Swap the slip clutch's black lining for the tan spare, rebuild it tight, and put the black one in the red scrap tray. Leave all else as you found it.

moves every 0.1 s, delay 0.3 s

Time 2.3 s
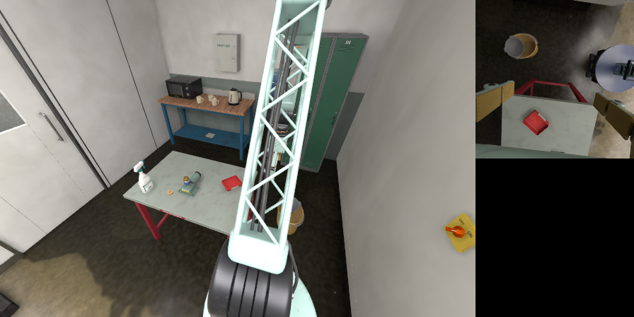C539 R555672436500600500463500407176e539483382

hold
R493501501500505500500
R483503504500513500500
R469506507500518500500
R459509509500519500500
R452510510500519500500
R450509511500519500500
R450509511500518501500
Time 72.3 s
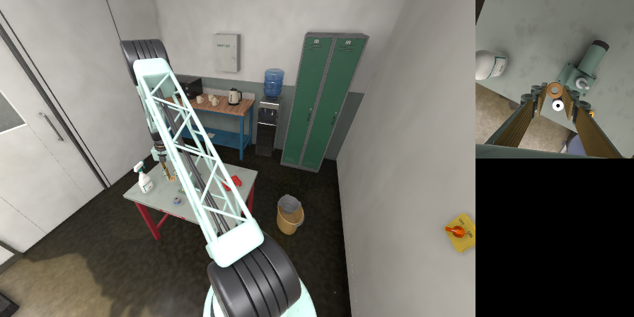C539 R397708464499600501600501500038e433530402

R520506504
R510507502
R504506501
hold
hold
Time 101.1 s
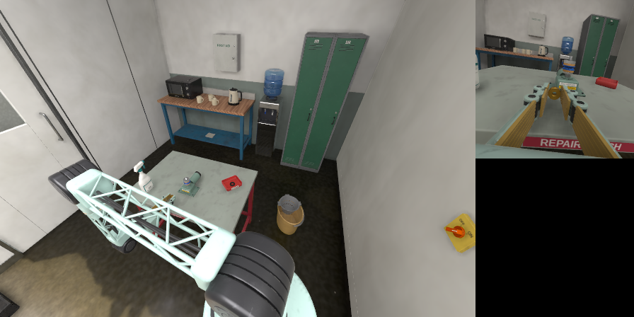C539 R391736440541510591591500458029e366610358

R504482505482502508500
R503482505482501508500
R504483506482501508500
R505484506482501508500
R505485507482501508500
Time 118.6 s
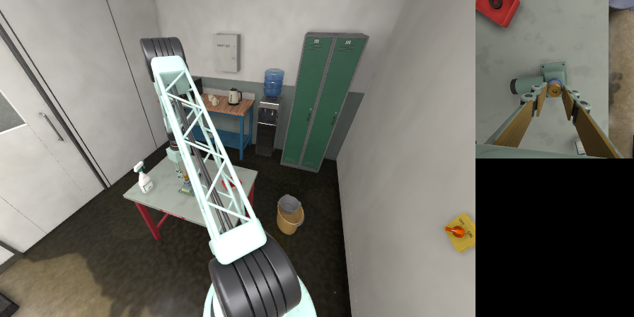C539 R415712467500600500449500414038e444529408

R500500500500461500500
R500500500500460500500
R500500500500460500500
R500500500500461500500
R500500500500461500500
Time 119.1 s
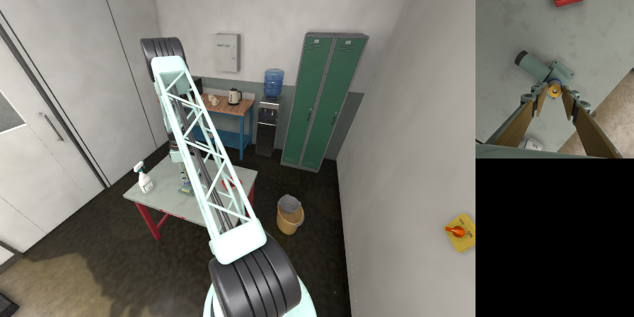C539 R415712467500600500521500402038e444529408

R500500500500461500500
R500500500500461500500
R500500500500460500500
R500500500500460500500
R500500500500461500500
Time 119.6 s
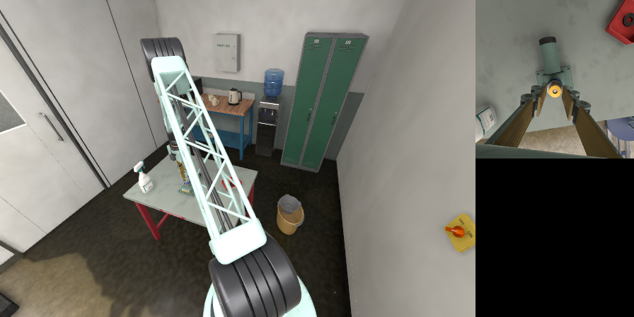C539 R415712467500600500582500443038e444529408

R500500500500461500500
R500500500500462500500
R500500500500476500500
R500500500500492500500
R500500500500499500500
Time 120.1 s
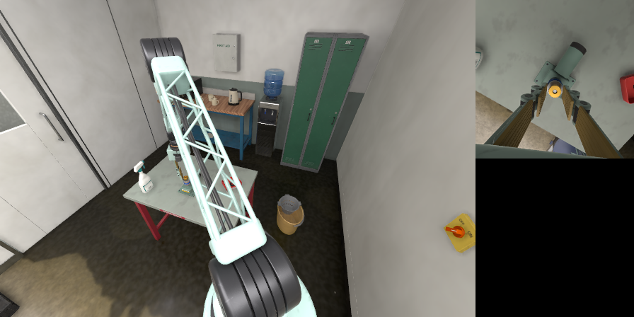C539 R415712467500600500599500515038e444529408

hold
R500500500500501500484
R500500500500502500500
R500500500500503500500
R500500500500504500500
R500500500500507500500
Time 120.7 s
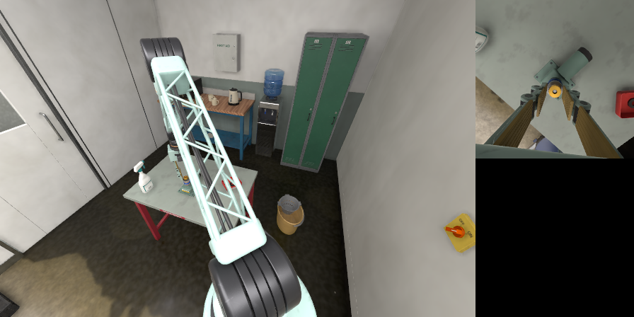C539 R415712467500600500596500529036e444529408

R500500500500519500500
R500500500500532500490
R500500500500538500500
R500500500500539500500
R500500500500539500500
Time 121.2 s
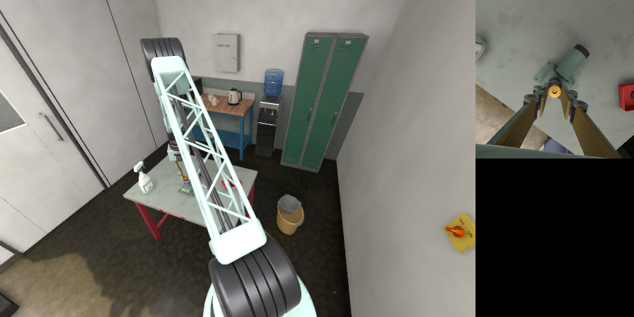C539 R415712467500600500599500513029e444529408

R500500500500539500500
R500500500500539500500
R500500500500539500500
R500500500500539500500
R499500500500539500500
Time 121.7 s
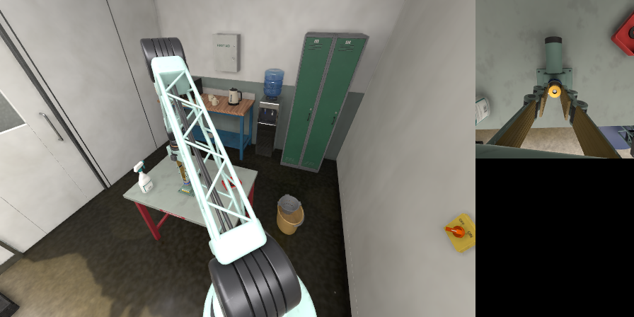C539 R415712467500600500582500443029e444529408

R499500500500539500500
R499500500500539500500
R500500500500540500500
R500500500500539500500
R500500500500539500500
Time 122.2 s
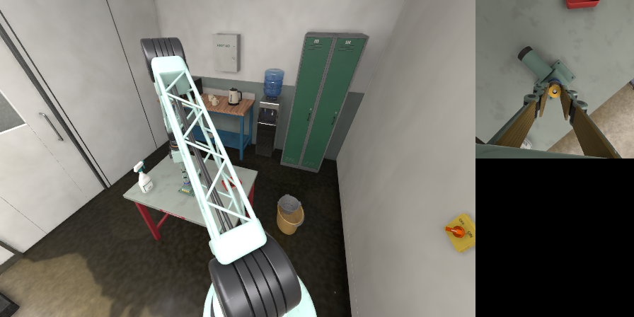C539 R415712467500600500521500402029e444529408

R499500500500539500500
R499500500500539500500
R500500500500539500500
R500500500500540500500
R500500500500540500500
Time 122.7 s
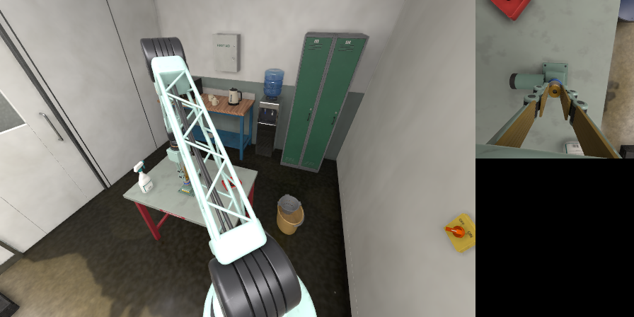C539 R415712467500600500449500414029e444529408

R500500500500539500500
R500500500500539500500
R500500500500539500500
R500500500500539500500
R500500500500539500500
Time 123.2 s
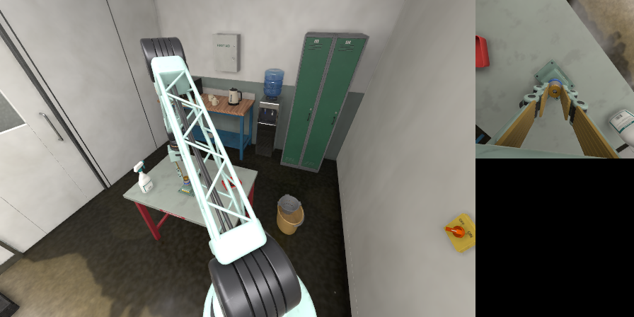C539 R415712467500600500404500473029e444529408

R500500500500539500500
R500500500500539500500
R500500500500539500500
R500500500500539500500
R500500500500539500500
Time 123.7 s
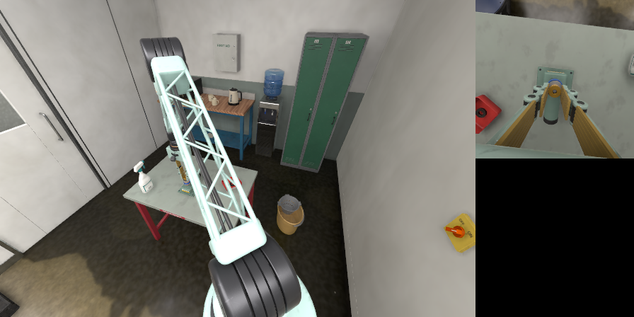C539 R415712467500600500411500545029e444529408

R500500500500540500500
R500500500500540500500
R500500500500539500500
R500500500500539500500
R500500500500539500500
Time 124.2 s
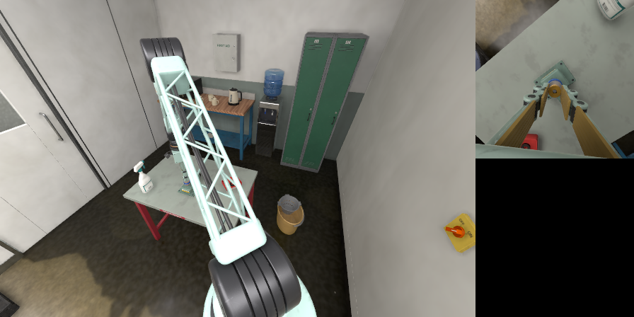C539 R415712467500600500466500594029e444529408

R500500500500539500500
R500500500500539500500
R500500500500539500500
R500500500500538500500
R500500500500526500500
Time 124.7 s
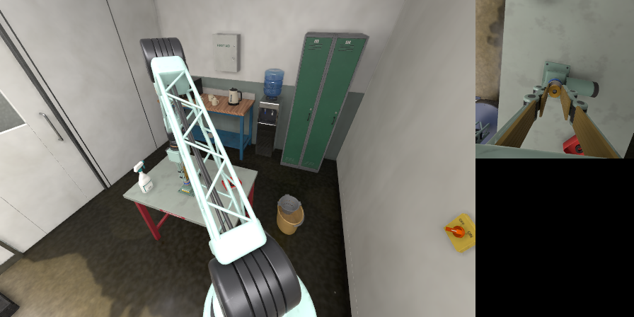C539 R415712467500600500539500592029e444529408

R500500500500510500500
hold
hold
R500500500500498500510
R500500500500494500509
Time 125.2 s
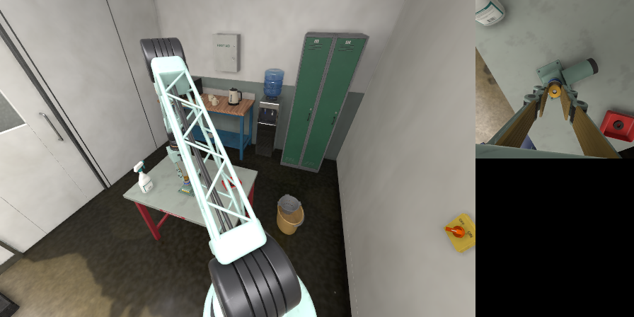C539 R415712467500600500581500559029e444530408

R500500500500481500500
R500500500500467500500
R500500500500461500500
R500500500500460500500
R500500500500460500500
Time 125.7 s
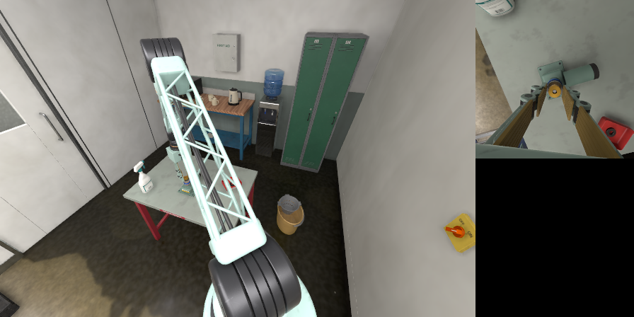C539 R415712467500600500567500574038e444530408

R500500500500461500500
R500500500500461500500
R500500500500461500500
R500500500500461500500
R500500500500460500500
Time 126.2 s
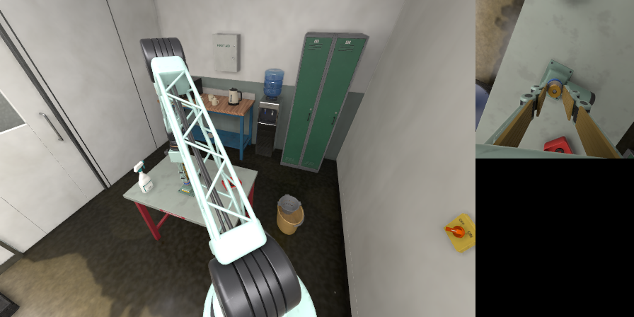C539 R415712467500600500498500600038e444529408

R500500500500460500500
R500500500500461500500
R500500500500461500500
R500500500500461500500
R500500500500461500500
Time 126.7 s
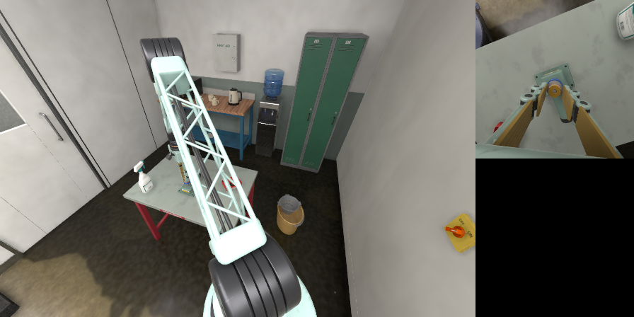C539 R415712467500600500429500571038e444529408

R500500500500460500500
R500500500500460500500
R500500500500461500500
R500500500500461499500
R500500500500461499500
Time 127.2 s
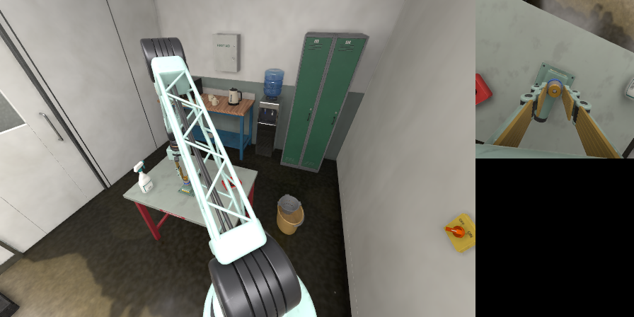C539 R415712467500600500400500503038e444529408

R500500500500461500500
R501500500500460500500
R500500500500460500500
R500500500500461500500
R500500500500461500500
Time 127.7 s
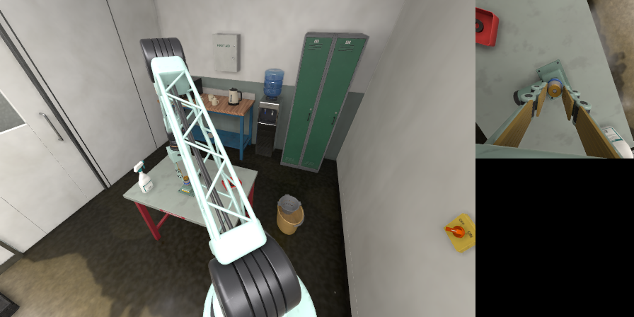C539 R415712467500600500425500434038e444530408

R500500500500461500500
R500500500500461500500
R500500500500461500500
R500500500500460500500
R500500500500460500500
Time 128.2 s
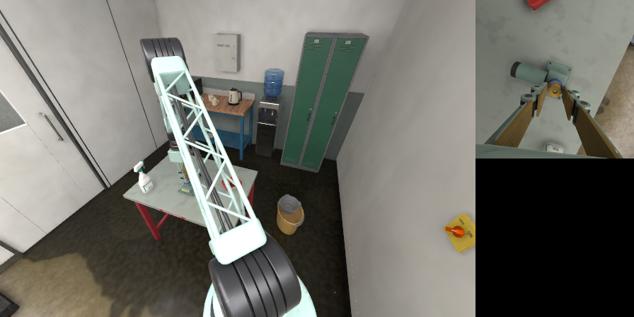C539 R415712467500600500491500400038e444529408

R500500500500461500500
R500500500500461500500
R500500500500461500500
R500500500500461500500
R500500500500461500500
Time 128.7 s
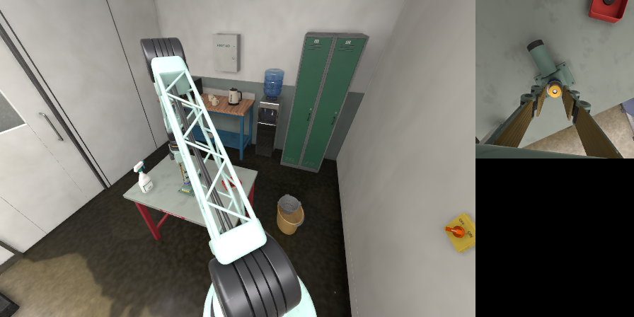C539 R415712467500600500562500421038e444529408

R500500500500461500500
R500500500500460500500
R500500500500460500500
R500500500500463500500
R500500500500476500500
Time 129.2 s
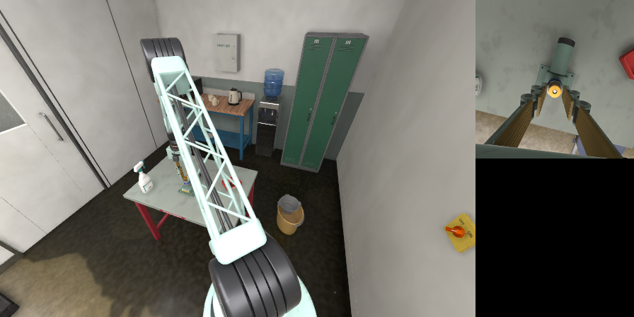C539 R415712467500600500599500485038e444530408

hold
R500500500500499500500
hold
R500500500500501500484
R500500500500502500500
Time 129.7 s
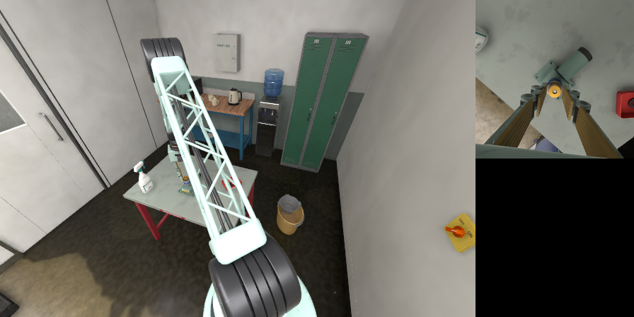C539 R415712467500600500596500529038e444530408

R500500500500503500500
R500500500500504500500
R500500500500507500500
R500500500500519500500
R500500500500533500490
R500500500500540500500
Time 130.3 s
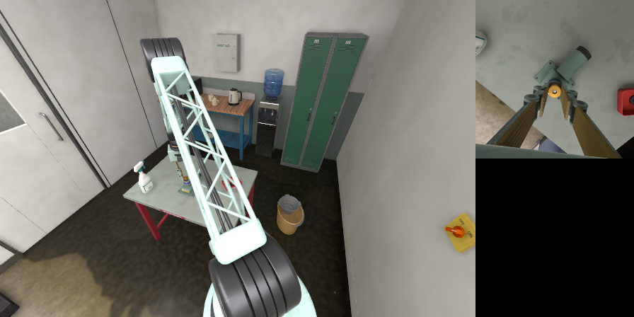C539 R415712467500600500597500524029e444530408

R500500500500541500500
R500500500500541500500
R500500500500541500500
R500500500500541500500
R500500500500541500500
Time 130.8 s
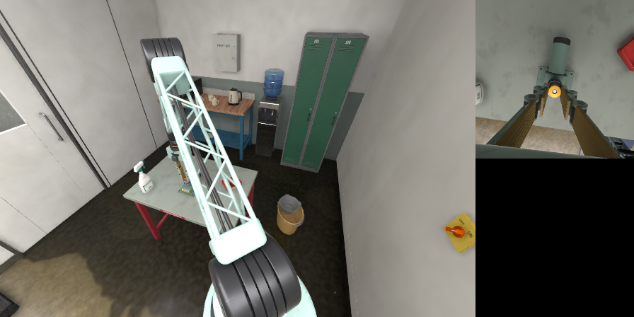C539 R415712467500600500591500460029e444530408

R500500500500541500500
R500500500500541500500
R500500500500541500500
R499500500500541500500
R499500500500541500500
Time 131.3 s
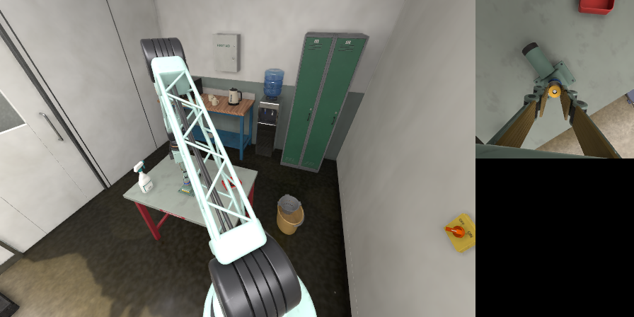C539 R415712467500600500536500407029e444530408

R500500500500541500500
R500500500500541500500
R500500500500541500500
R499500500500541500500
R500500500500541500500
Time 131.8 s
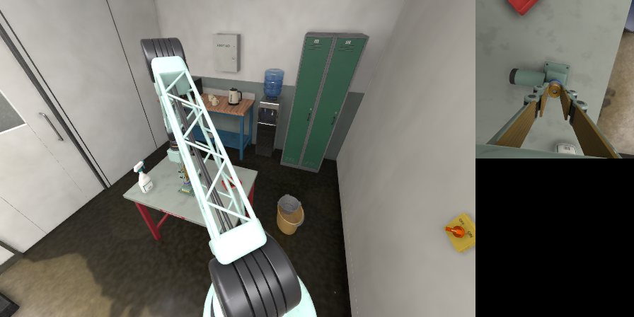C539 R415712467500600500460500409029e444530408

R500500500500541500500
R500500500500541500500
R500500500500541500500
R500500500500541500500
R500500500500541500500
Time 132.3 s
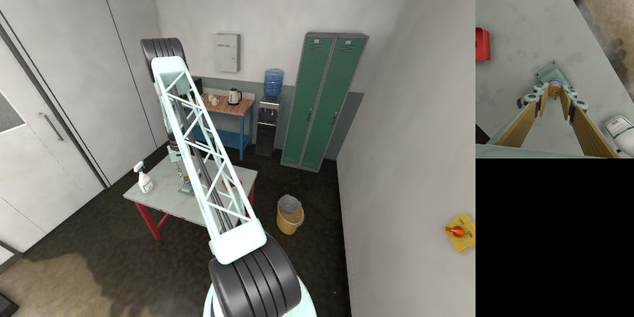C539 R415712467500600500407500464029e444530408

R500500500500541500500
R500500500500541500500
R500500500500541500500
R500500500500541500500
R500500500500541500500
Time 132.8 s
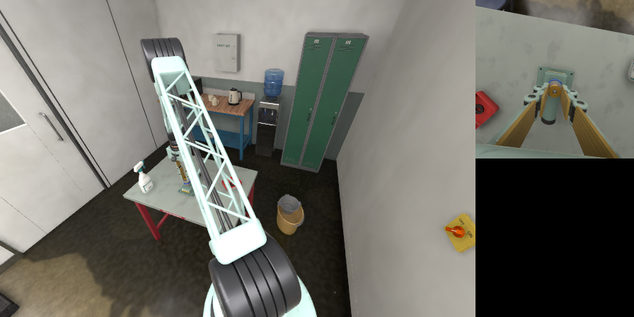C539 R415712467500600500409500541029e444530408

R500500500500540500500
R500500500500540500500
R500500500500541500500
R500500500500541500500
R500500500500541500500
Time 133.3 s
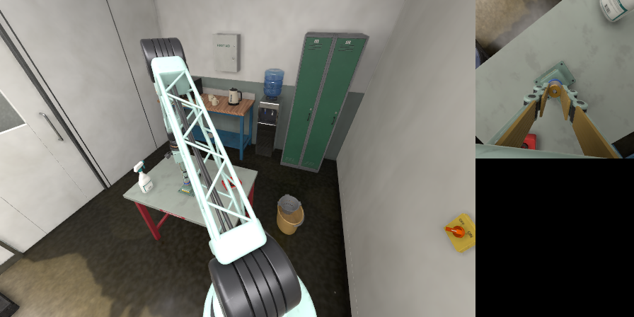C539 R415712467500600500463500593029e444530408

R500500500500541500500
R500500500500541500500
R500500500500541500500
R500500500500541500500
R500500500500532500500
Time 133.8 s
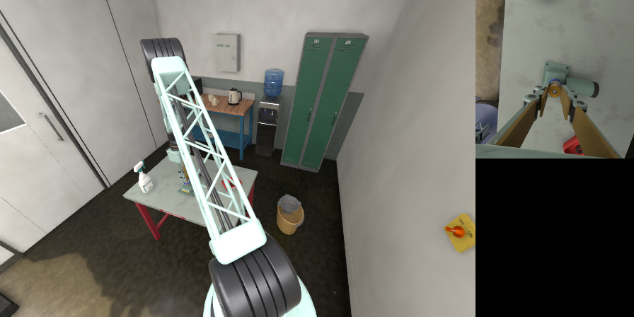C539 R415712467500600500540500592029e444530408

R500500500500515500500
hold
hold
R500500500500498500510
R500500500500494500500
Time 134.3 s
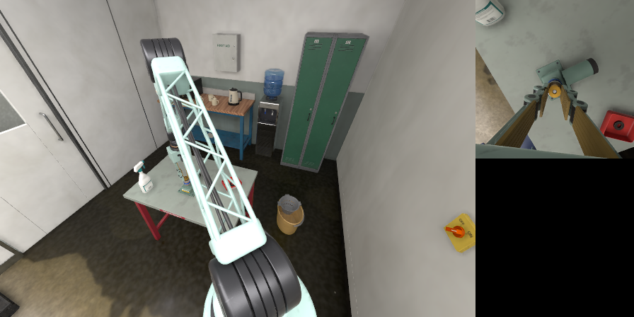C539 R415712467500600500581500559029e444530408

R500500500500480500500
R500500500500467500500
R500500500500461500500
R500500500500461500500
R500500500500461500500
R500500500500460500500
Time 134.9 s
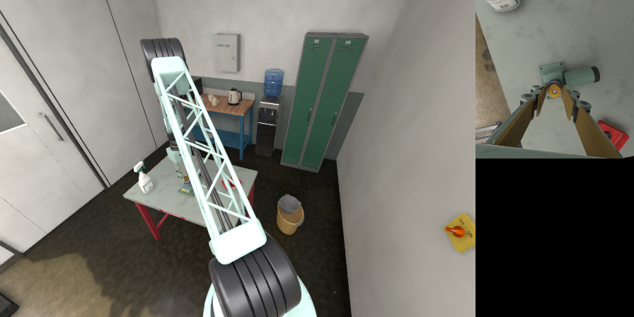C539 R415712467500600500561500579039e444530408

R500500500500460500500
R500500500500461500500
R500500500500461500500
R500500500500461500500
R500500500500461500500
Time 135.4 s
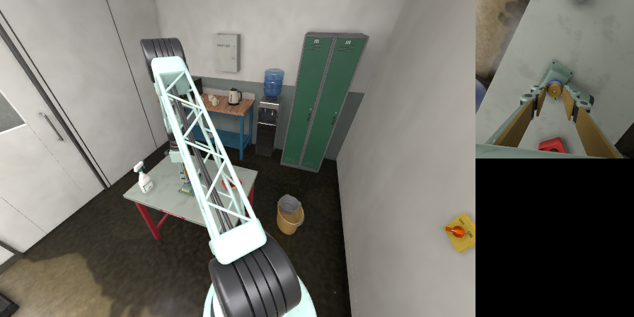C539 R415712467500600500489500599039e444530408

R500500500500461500500
R500500500500461500500
R500500500500460500500
R500500500500460500500
R500500500500461500500
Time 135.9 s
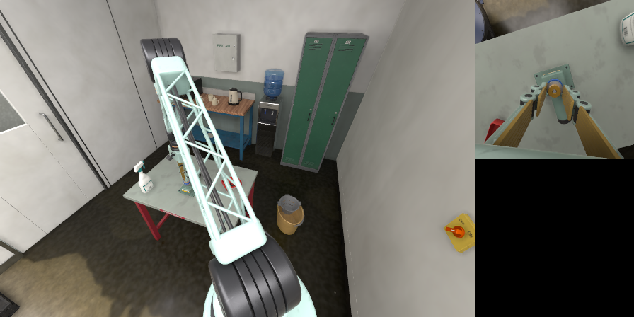C539 R415712467500600500425500566039e444530408

R501500500500461500500
R501500500500461500500
R500500500500460500500
R500500500500460499500
R500500500500461499500
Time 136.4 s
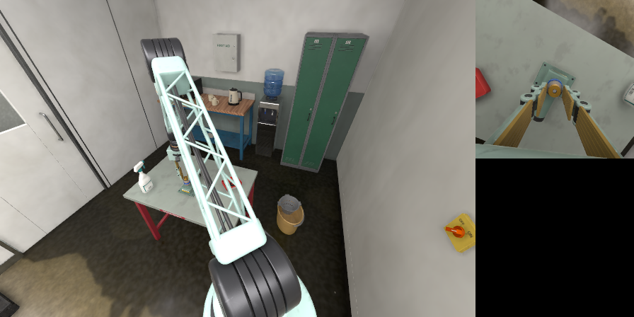C539 R415712467500600500400500496039e444530408

R500500500500461500500
R500500500500461500500
R500500500500461500500
R499500500500461500500
R500500500500461500500
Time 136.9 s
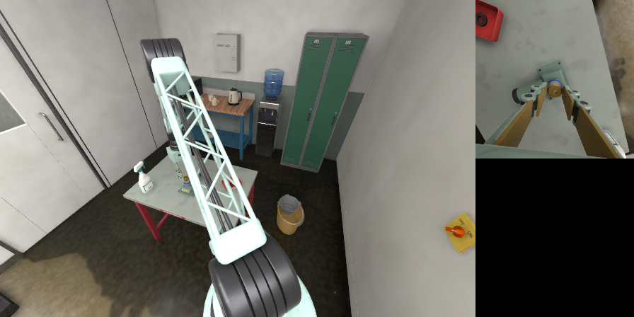C539 R415712467500600500430500428039e444530408

R500500500500460500500
R500500500500460500500
R500500500500461500500
R500500500500461500500
R500500500500461500500
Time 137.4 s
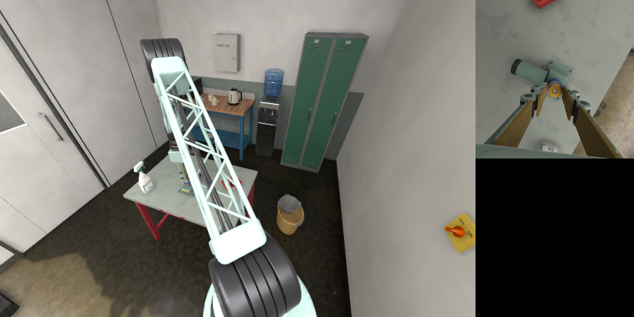C539 R415712467500600500498500400039e444530408

R500500500500461500500
R500500500500460500500
R500500500500460500500
R500500500500461500500
R500500500500461500500
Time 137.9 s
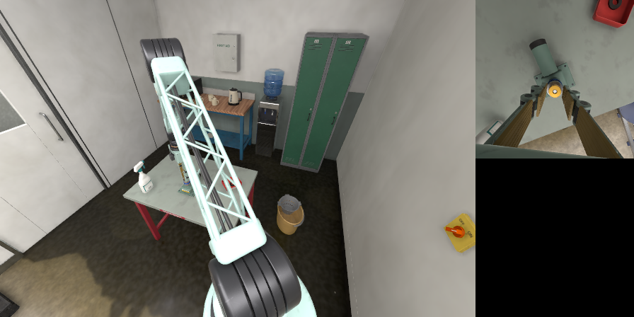C539 R415712467500600500567500426039e444530408

R500500500500461500500
R500500500499461500500
R500500500499462500500
R500500500500476500500
R500500500500491500500
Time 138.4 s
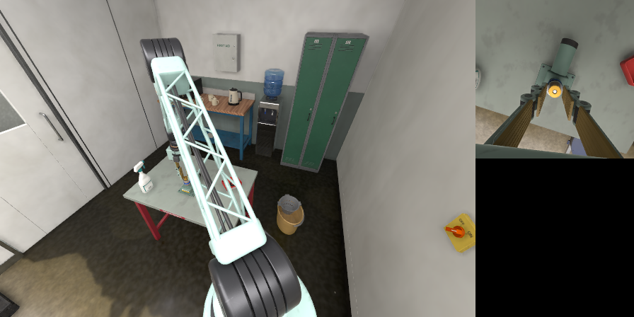C539 R415712467500600500600500492039e444530408

hold
R500500500
R500500500500501500483
R500500500500502500500
R500500500500503500500
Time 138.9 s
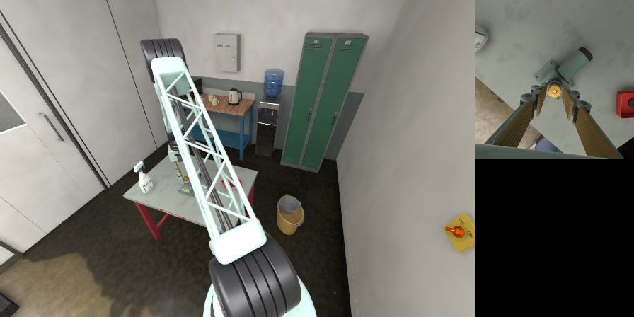C539 R415712467500600500596500529039e444530408

R500500500500504500500
R500500500500507500500
R500500500501520500500
R500500500501533500500
R500500500500539500490
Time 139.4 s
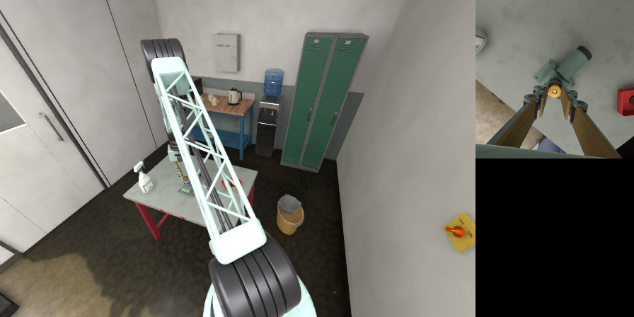C539 R415712467500600499597500525029e444530408

R500500500500540500500
R500500500500540500500
R500500500500540500500
R500500500500540500500
R500500500500540500500
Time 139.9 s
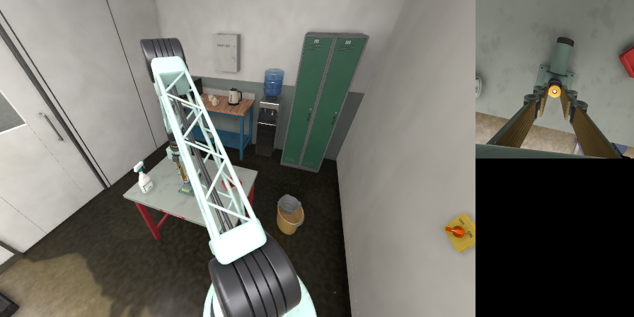C539 R415713467500600500595500468029e444530408

R500500500500540500500
R500500500500540500500
R500500500500540500500
R500500500500540500500
R500500500500540500500
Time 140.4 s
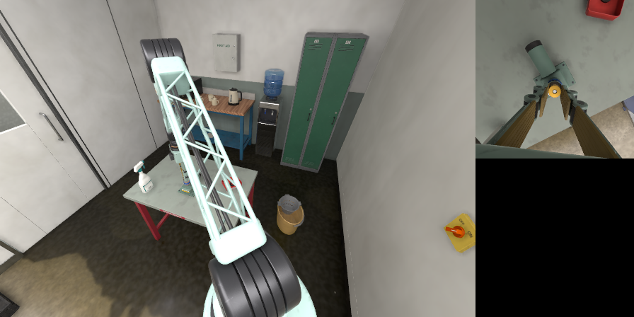C539 R415713467500600500546500411029e444530408

R500500500500540500500
R500500500500540500500
R500500500500541500500
R500500500500540500500
R500500500500540500500
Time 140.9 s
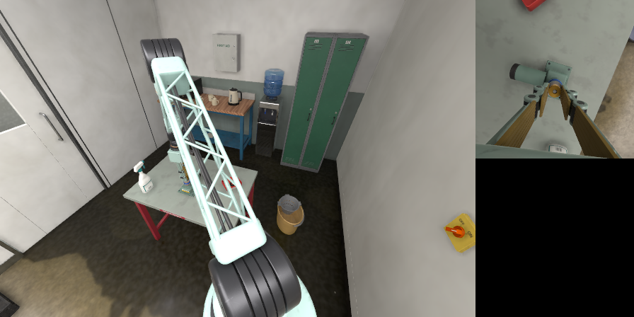C539 R415713467500600500471500404029e444530408

R500500500500540500500
R500500500500540500500
R500500500500540500500
R500500500500540500500
R500500500500540500500
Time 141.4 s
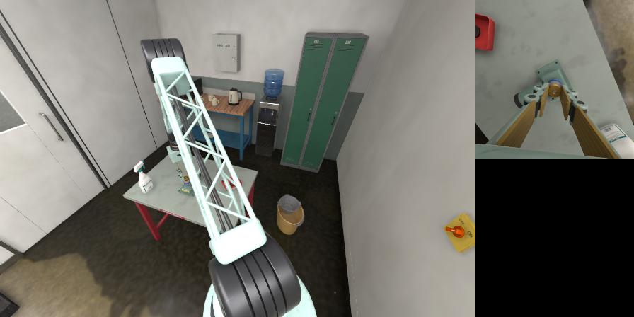C539 R415713467500600500413500451029e444530408

R500500500500540500500
R500500500500541500500
R500500500500540500500
R500500500500539500500
R500500500500540500500
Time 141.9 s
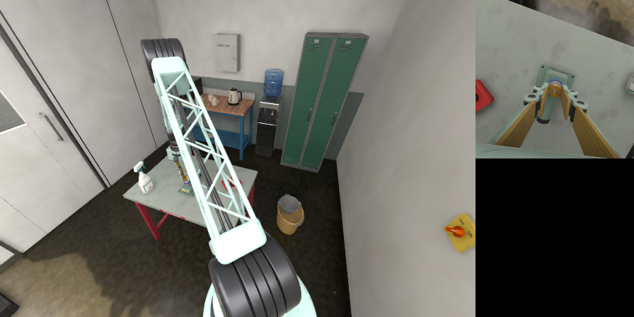C539 R415713467500600500403500526029e444530408

R500500500500541500500
R500500500500541500500
R500500500500540500500
R500500500500540500500
R500500500500541500500
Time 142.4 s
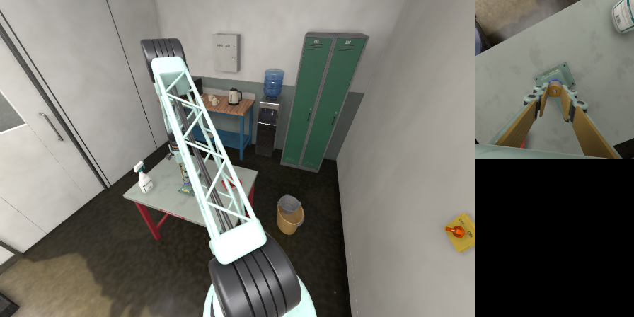C539 R415713467500600500448500586029e444530408

R500500500500541500500
R500500500500540500500
R500500500500540500500
R500500500500542500500
R500500500500542500500
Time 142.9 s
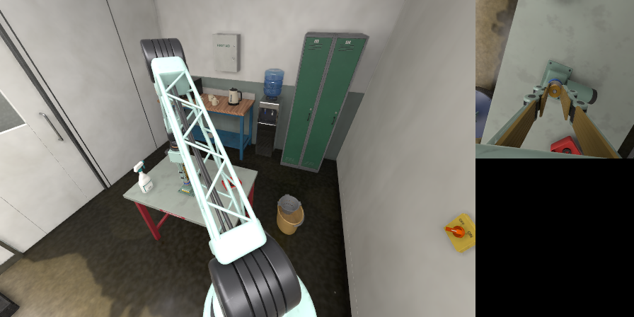C539 R415713467500600500522500598029e444530408

R500500500500530500500
R500500500500515500500
hold
hold
R500500500500504500540
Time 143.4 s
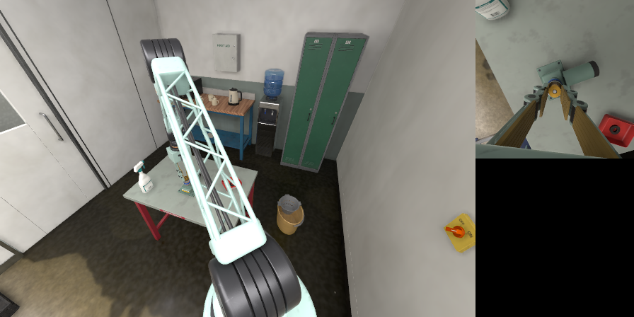C539 R415713467500600500578500563029e444530408

R500500500500503500540
R500500500500503500540
hold
hold
hold
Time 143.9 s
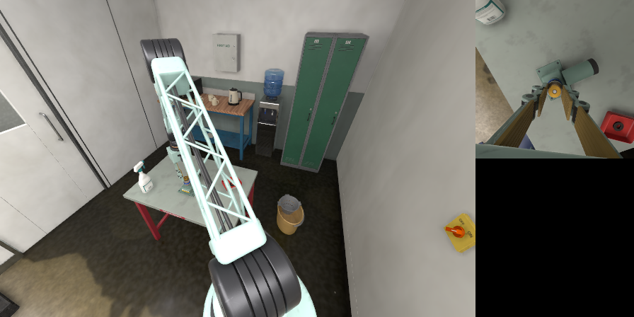C539 R415713467500600500580500560042e444530408

R500496500
R500483500
R500469500
R500455500
R500453500
